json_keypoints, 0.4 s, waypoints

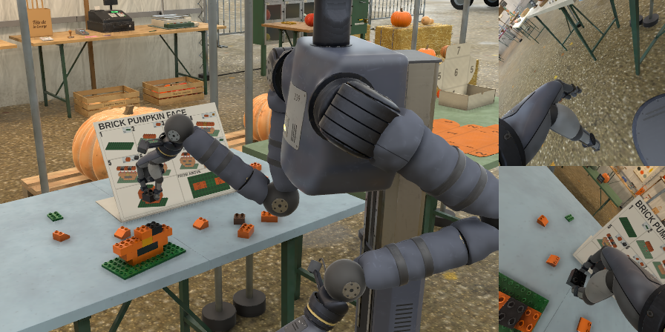R 408 -381 925, 0 0 -100, 64 -77 0, 15, tips 15 25 124, 15 64 125, 7 44 63, -10 43 56, -22 42 50. L 186 249 795, -6 -2 -100, -100 -6 6, 96, tips 15 12 123, 21 -106 124, 4 -106 125, -13 -107 122, -28 -104 102. Base. Camera 416 1112 1523, -17 -93 -34, -98 18 0
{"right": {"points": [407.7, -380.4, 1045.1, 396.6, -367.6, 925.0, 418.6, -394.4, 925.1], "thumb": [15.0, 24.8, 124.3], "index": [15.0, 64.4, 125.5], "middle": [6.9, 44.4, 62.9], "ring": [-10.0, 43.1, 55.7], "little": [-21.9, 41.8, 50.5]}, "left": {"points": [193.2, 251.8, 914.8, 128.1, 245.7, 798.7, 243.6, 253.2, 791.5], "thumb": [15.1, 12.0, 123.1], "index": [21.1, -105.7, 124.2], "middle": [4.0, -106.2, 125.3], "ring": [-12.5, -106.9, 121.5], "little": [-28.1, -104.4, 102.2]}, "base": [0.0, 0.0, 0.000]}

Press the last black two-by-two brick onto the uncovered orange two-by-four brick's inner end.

{"right": {"points": [445.5, -268.9, 1041.9, 439.1, -261.7, 921.9, 452.9, -276.9, 922.0], "thumb": [19.0, 60.4, 109.7], "index": [22.0, 29.3, 108.6], "middle": [6.9, 44.5, 62.9], "ring": [-10.1, 43.3, 55.6], "little": [-21.5, 41.8, 50.5]}, "left": {"points": [193.0, 251.3, 915.3, 128.0, 245.4, 799.1, 243.5, 252.8, 792.0]}, "base": [-0.1, 0.0, 0.000]}
